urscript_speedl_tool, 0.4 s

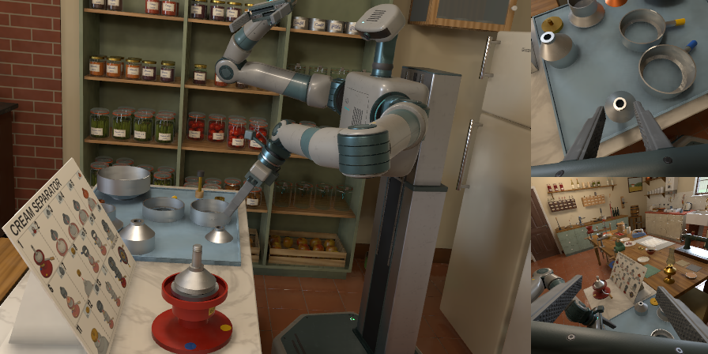R -36 3 1614, -35 32 -88, -86 27 44, 128. L -46 497 1368, -51 85 11, 21 0 98, 50. Base. Camera 601, 3 28 96, 100 -9 0

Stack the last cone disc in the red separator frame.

speedl(in_tool([0.000, 0.001, 0.001, 0.00, 0.00, 0.00]), a=5) # right
rq_move(0) # right
speedl(in_tool([0.002, 0.000, 0.102, 0.00, 0.00, 0.00]), a=5) # left
rq_move(156) # left
set_base([0.000, 0.000, 0.000])
